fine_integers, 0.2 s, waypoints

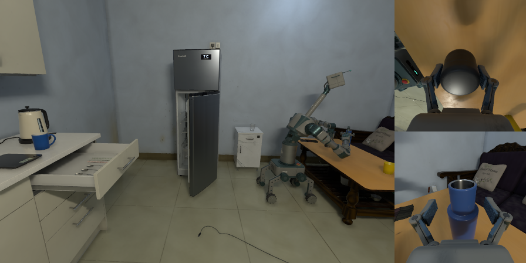R 727 118 218, 65 76 -2, 76 -65 1, 96. L 501 88 97, 0 -1 -100, 96 -27 0, 71. Base. Camera -1040 -2142 834, 0 97 -26, 100 0 0
72732,11822,21795,-17254,-8057,-16938,9570,50099,8790,9723,24985,18887,-136,7111,0,0,0

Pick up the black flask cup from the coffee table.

72537,11681,18775,-17253,-8031,-16953,9571,51829,9189,14285,24492,19573,-126,6171,1,9,2
